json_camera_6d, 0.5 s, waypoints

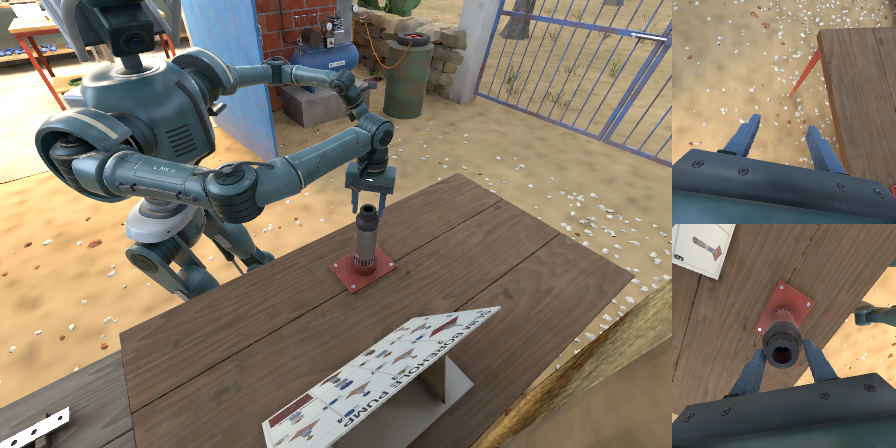R 80 -36 763, 0 73 68, -97 -15 17, 52. L 129 -353 1143, 50 55 67, 23 66 -71, 64. Base. Camera 725, -1 -73 -69
{"right": {"position": [0.080, -0.036, 0.763], "rotation": [-0.227, 0.664, -0.712, -0.974, -0.154, 0.166], "gripper": 0.052}, "left": {"position": [0.129, -0.353, 1.143], "rotation": [0.834, -0.513, -0.202, 0.233, 0.660, -0.714], "gripper": 0.064}, "base": [0.000, 0.000, 0.000]}

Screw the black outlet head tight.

{"right": {"position": [0.078, -0.035, 0.762], "rotation": [0.721, 0.473, -0.507, -0.693, 0.494, -0.525], "gripper": 0.052}, "left": {"position": [0.129, -0.353, 1.143], "rotation": [0.834, -0.513, -0.202, 0.233, 0.660, -0.714], "gripper": 0.064}, "base": [0.000, 0.000, 0.000]}
